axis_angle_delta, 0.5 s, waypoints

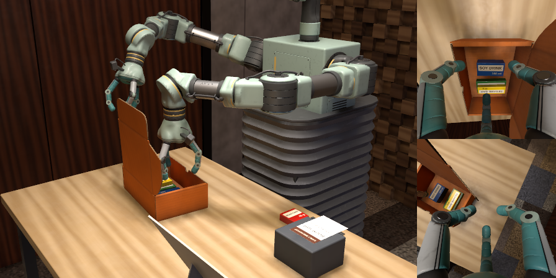R 579 -270 227, 45 21 -87, -6 -96 -27, 44, tips 0 -30 147, 26 15 146, -26 15 147. L 565 14 116, 1 0 -100, 92 39 1, 87, tips 0 52 147, 45 -25 147, -45 -26 147. Base. Camera 1233 1083 657, -56 -76 -34, -80 59 -1

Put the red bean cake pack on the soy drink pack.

right position: 0.0 0.2 0.1; rotation: -0.93 -0.37 -0.01 0.1; gripper: 4.4; index: 0.0 0.0 0.0; middle: 0.1 0.0 0.0
left position: -13.0 18.2 -1.1; rotation: -0.18 0.00 0.98 4.7; gripper: 9.2; thumb: 0.0 0.2 0.0; index: 0.3 -0.2 0.0; middle: -0.2 -0.1 0.0
base: 0.0 0.0 0.0
